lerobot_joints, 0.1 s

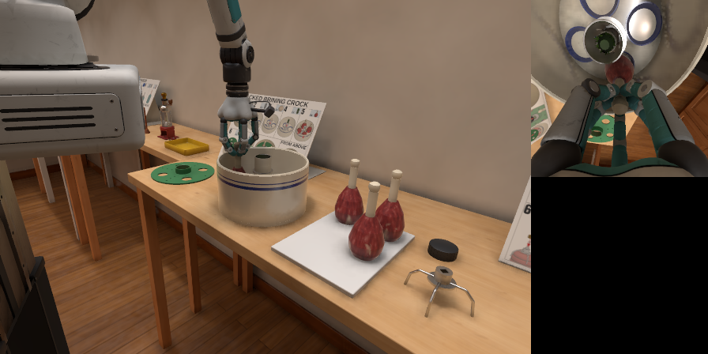R joints -46 39 110 0 30 -120, 400 359 1023, 0 0 -100, -97 24 0, 13, tips 0 -14 145, 13 -4 145, 9 12 145, -8 13 146, -13 -4 145. Torso joints 891. Base. Camera 170 -446 1269, 34 87 -36, 93 -36 2
{"j1.pos": -46.4, "j2.pos": 39.5, "j3.pos": 110.2, "j4.pos": 0.3, "j5.pos": 30.4, "j6.pos": -120.2, "grip.pos": 9, "thumb_x.pos": 0.0, "thumb_y.pos": -13.8, "thumb_z.pos": 145.3, "index_x.pos": 13.4, "index_y.pos": -3.7, "index_z.pos": 145.5, "middle_x.pos": 8.8, "middle_y.pos": 12.5, "middle_z.pos": 145.3, "ring_x.pos": -8.4, "ring_y.pos": 12.6, "ring_z.pos": 145.7, "little_x.pos": -13.5, "little_y.pos": -3.8, "little_z.pos": 145.5, "t1.pos": 891.1, "forward.pos": 0.0, "left.pos": 0.0, "turn_left.pos": 0.0}

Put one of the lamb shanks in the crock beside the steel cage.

{"j1.pos": -46.4, "j2.pos": 40.2, "j3.pos": 110.3, "j4.pos": 0.3, "j5.pos": 29.4, "j6.pos": -120.2, "grip.pos": 0, "thumb_x.pos": 0.0, "thumb_y.pos": -2.6, "thumb_z.pos": 138.6, "index_x.pos": -4.6, "index_y.pos": 2.9, "index_z.pos": 133.6, "middle_x.pos": -2.0, "middle_y.pos": 0.0, "middle_z.pos": 136.0, "ring_x.pos": 3.5, "ring_y.pos": -0.8, "ring_z.pos": 135.4, "little_x.pos": 2.5, "little_y.pos": 1.0, "little_z.pos": 135.5, "t1.pos": 891.3, "forward.pos": 0.1, "left.pos": 0.0, "turn_left.pos": 0.0}
